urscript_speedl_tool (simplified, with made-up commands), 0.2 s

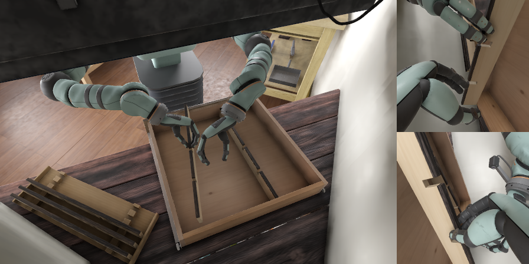R -43 510 385, 26 86 -43, 96 -22 16, 4, tips 14 31 105, 19 47 105, 4 47 106. L 29 482 313, 7 78 -62, 96 11 25, 37, tips 12 -15 104, 18 -64 106, 4 -64 105. Base. Camera 1452, -3 76 65, 100 3 0

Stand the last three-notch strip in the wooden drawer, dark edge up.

right: speedl(in_tool([0.025, 0.087, 0.016, 0.05, 0.09, -0.58]), a=5)
right: rq_move(255)
right: set_thumb([0.000, 0.000, 0.000])
right: set_index([0.000, 0.000, 0.000])
right: set_middle([0.000, 0.000, 0.000])
left: speedl(in_tool([0.000, 0.002, 0.000, 0.00, 0.00, 0.00]), a=5)
left: rq_move(139)
left: set_thumb([0.000, 0.000, 0.000])
left: set_index([0.000, 0.000, 0.000])
left: set_middle([0.000, 0.000, 0.000])
set_base([0.000, 0.000, 0.00])
